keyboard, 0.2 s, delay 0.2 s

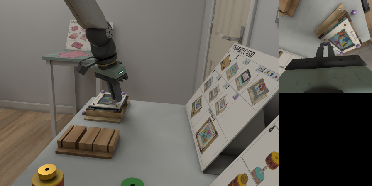R -63 264 727, 22 95 22, -71 0 70, 13. Base. Camera 342, 2 32 95, 100 -5 0

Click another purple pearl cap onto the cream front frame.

> f6 x13
